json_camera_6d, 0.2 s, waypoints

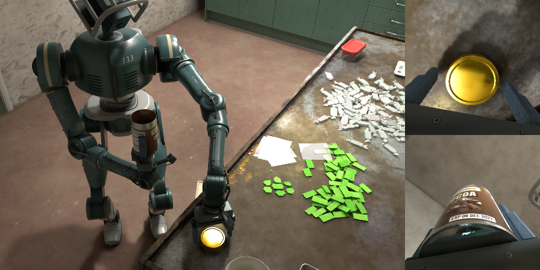R -182 -12 1207, 1 -78 -63, -1 -63 78, 76. L 32 323 1249, -2 83 55, -96 14 -24, 104. Camera 1060, 2 -78 -63
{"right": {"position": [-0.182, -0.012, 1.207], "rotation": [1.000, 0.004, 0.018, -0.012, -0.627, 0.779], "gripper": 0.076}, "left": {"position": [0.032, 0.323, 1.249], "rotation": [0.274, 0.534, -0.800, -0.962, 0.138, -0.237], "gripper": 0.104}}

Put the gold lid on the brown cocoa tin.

{"right": {"position": [-0.182, -0.013, 1.206], "rotation": [1.000, 0.003, 0.018, -0.012, -0.626, 0.780], "gripper": 0.066}, "left": {"position": [0.032, 0.332, 1.255], "rotation": [0.276, 0.530, -0.802, -0.961, 0.142, -0.237], "gripper": 0.104}}
